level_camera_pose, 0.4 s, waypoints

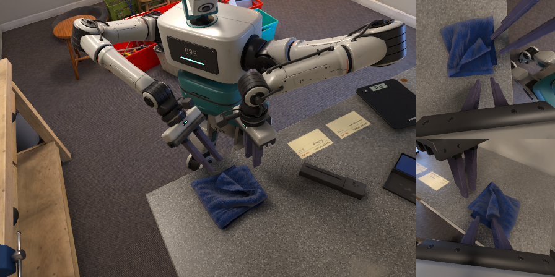R -59 681 493, 53 74 -40, -60 0 -80, 34. L 59 667 490, 1 100 0, -45 0 89, 28. Camera 741, -8 75 65, 99 11 0
R485670373553574460440500420034 L515667373501600500455500589028

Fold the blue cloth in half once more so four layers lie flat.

R486673372553574459440500420034 L511670371500600500454500589028
